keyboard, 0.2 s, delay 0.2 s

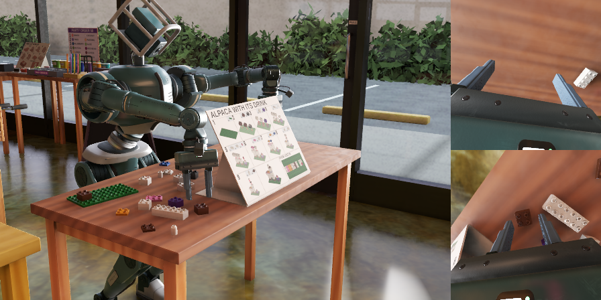R -69 448 1289, 8 98 -16, -92 1 -40, 47. L 183 387 1993, 0 100 0, -64 0 -77, 110. Base. Camera 503, 0 24 97, 100 -1 0

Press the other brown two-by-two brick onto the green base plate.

R> d2 f12
